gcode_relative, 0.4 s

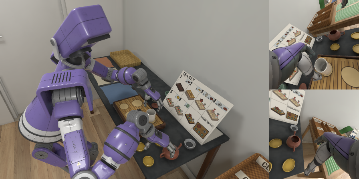R 421 -307 941, 0 0 -100, 94 -33 0, 96, tips 15 -12 123, 21 106 124, 4 106 125, -13 107 122. L 493 21 904, -1 0 -100, -81 58 1, 74, tips 15 -2 124, 24 -91 125, 7 -91 125, -10 -40 65. Base. Camera 185 -762 1636, 19 79 -59, 98 -21 3

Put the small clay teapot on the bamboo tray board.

T1 G91 G1 X39.3 Y25.4 Z-14.2 A0.4 B0.2 C-6.7 S96.0
T2 G91 G1 X29.2 Y52.7 Z3.3 A0.0 B0.0 C0.0 S74.5
